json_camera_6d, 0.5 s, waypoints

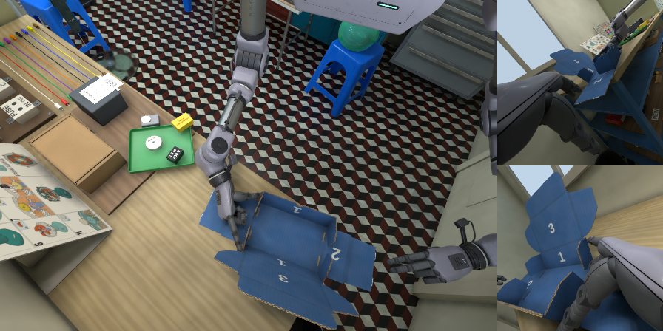R 19 152 679, 82 49 28, -34 83 -45, 96, tips 14 -30 115, 30 142 99, 5 40 64, -11 38 58, -27 38 55. L 425 269 661, -57 46 68, 80 11 59, 96, tips 15 11 123, 26 -105 125, 5 -104 125, -11 -40 66, -27 -38 59. Base. Camera 1506, 6 -45 -89
{"right": {"position": [0.019, 0.152, 0.679], "rotation": [0.450, -0.276, -0.849, -0.342, 0.825, -0.449], "gripper": 0.096, "thumb": [0.014, -0.030, 0.115], "index": [0.030, 0.142, 0.099], "middle": [0.005, 0.040, 0.064], "ring": [-0.011, 0.038, 0.058], "little": [-0.027, 0.038, 0.055]}, "left": {"position": [0.425, 0.269, 0.661], "rotation": [-0.198, -0.882, 0.428, 0.798, 0.108, 0.593], "gripper": 0.096, "thumb": [0.015, 0.011, 0.123], "index": [0.026, -0.105, 0.125], "middle": [0.005, -0.104, 0.125], "ring": [-0.011, -0.040, 0.066], "little": [-0.027, -0.038, 0.059]}, "base": [0.000, 0.000, 0.000]}

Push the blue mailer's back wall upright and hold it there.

{"right": {"position": [0.022, 0.159, 0.685], "rotation": [0.504, -0.182, -0.844, -0.347, 0.852, -0.392], "gripper": 0.096, "thumb": [0.014, -0.028, 0.116], "index": [0.030, 0.141, 0.100], "middle": [0.005, 0.040, 0.064], "ring": [-0.011, 0.038, 0.058], "little": [-0.027, 0.038, 0.055]}, "left": {"position": [0.426, 0.269, 0.661], "rotation": [-0.198, -0.882, 0.428, 0.798, 0.108, 0.593], "gripper": 0.096, "thumb": [0.015, 0.012, 0.123], "index": [0.026, -0.105, 0.125], "middle": [0.005, -0.106, 0.125], "ring": [-0.011, -0.040, 0.065], "little": [-0.027, -0.038, 0.059]}, "base": [0.000, 0.000, 0.000]}
